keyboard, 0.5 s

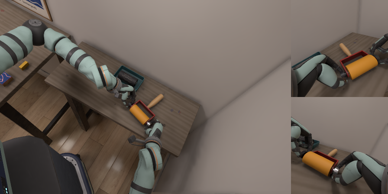R 135 771 253, -23 84 49, 70 -21 68, 9, tips 13 25 104, 13 56 105, 5 36 60. L 49 768 346, 22 85 -47, -70 -20 -69, 9, tips 14 -24 104, 13 -55 105, 5 -36 60. Base. Camera 1616, 14 89 44, 99 -15 0

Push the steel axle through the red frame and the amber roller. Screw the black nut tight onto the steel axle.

R> d1 f1 w3 k26 j27 x9 thumb -1 -10 4 index -1 10 4 middle 0 0 -2 L> a3 f1 s2 i26 l27 x9 thumb 0 10 4 index -2 -10 4 middle 0 0 -2
